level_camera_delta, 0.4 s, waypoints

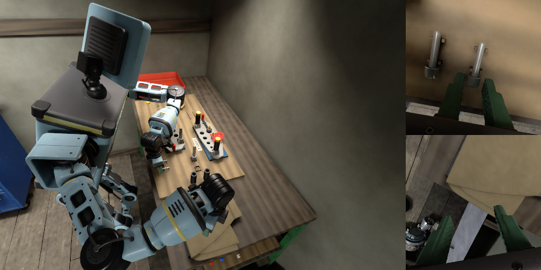R 83 699 325, 0 100 0, 45 0 89, 52. L -146 869 686, 13 99 5, 36 0 -93, 24. Base. Camera 903, 6 67 74, 100 -9 0

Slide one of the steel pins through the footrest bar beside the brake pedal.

L500494500500501500476 B500500500
